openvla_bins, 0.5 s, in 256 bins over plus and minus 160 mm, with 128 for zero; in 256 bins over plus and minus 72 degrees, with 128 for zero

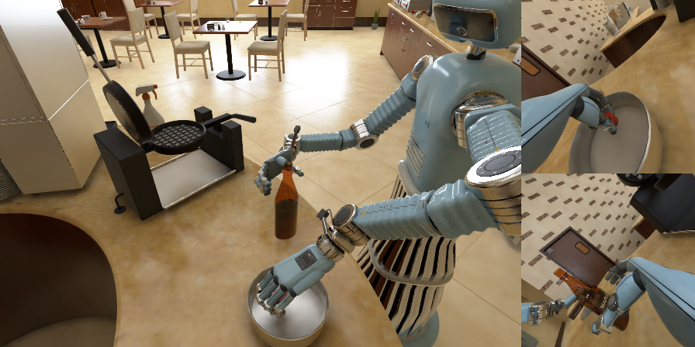R 74 18 927, 50 51 -70, -87 32 -39, 103, tips 16 29 126, 25 148 127, 6 148 127, -11 149 122, -26 149 109. L 51 289 696, 3 80 60, 92 -26 31, 22, tips 17 -74 127, 25 -112 127, 7 -113 127, -11 -107 122, -27 -110 106. Camera 704, -3 -80 -60

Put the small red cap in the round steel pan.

128 128 128 128 128 128 243 128 128 128 128 128 128 128 128 128 128 128 128 127 129 127 129 147 142 128 128 128 18 127 137 131 129 120 130 128 123 129 128 128 128 128 128 128
